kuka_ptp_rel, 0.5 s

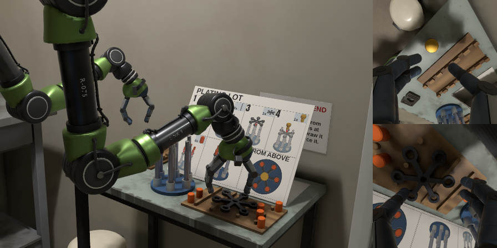R joints 20 -2 114 -13 -79 -152, 463 -368 901, 0 12 -99, -67 73 9, 84, tips 0 -52 146, 12 50 147, -12 50 147. L joints -3 20 94 30 -80 138, 638 135 962, 7 -4 -100, 67 -74 8, 43, tips 0 31 146, 12 -30 147, -12 -30 147. Torso joints 669. Camera -467 -916 1389, 77 58 -28, 61 -80 3

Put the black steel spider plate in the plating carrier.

R: PTP_REL {A1 -0.50, A2 -0.88, A3 -3.25, A4 -0.65, A5 3.83, A6 1.67}
R: GRIP(74.4)
R: SET_thumb({thumb_x 0.0, thumb_y 7.2, thumb_z 0.0})
R: SET_index({index_x 0.0, index_y -7.8, index_z 0.0})
R: SET_middle({middle_x 0.0, middle_y -6.8, middle_z 0.0})
L: GRIP(43.9)
